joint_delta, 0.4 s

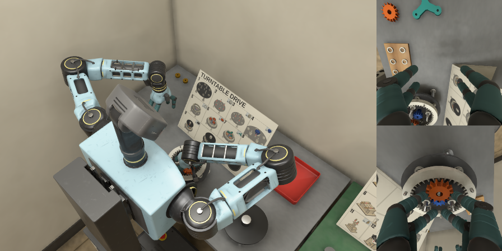R joints 97 17 -114 131 -122 58 154, 294 54 106, 19 34 -92, -87 49 0, 40, tips 19 -28 130, 19 29 131, -19 11 127, -19 -11 127. L joints 99 77 -105 123 88 -84 -134, 393 300 151, 0 0 -100, 100 0 0, 78, tips 19 47 131, 19 -47 131, -19 -47 131, -19 46 131. Torso joints 673. Base. Camera -205 -506 1310, 42 45 -79, 70 -71 -4

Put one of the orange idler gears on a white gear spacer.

R492495484492480491508485t500512497i500482495m500500500r500500500 L500500500500500500500499t500500499i500500501m500500501r500500500 B500500500
